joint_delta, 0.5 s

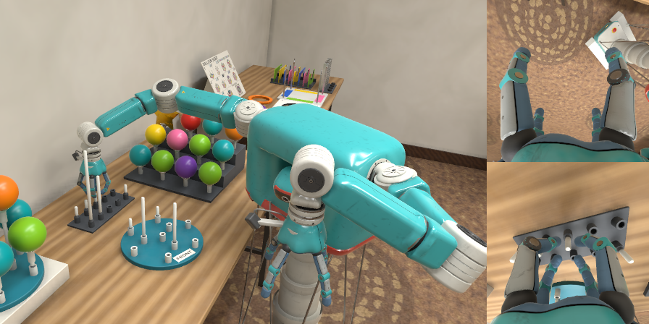R joints 67 83 -86 71 -75 68 28, 462 -587 817, -1 0 -100, -88 48 1, 32, tips 0 -23 123, 23 0 123, 0 23 123, -23 0 124. L joints 79 71 -42 100 -78 116 -39, 439 331 1083, 0 0 -100, 0 -100 0, 126, tips 0 73 123, 73 0 123, 0 -73 123, -73 0 123. Torso joints 388. Base. Camera 934 735 1602, -59 -68 -43, -78 62 7

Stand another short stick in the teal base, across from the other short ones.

R481486498489499478499483t500509500i490500500m500491500r511500500 B500500500
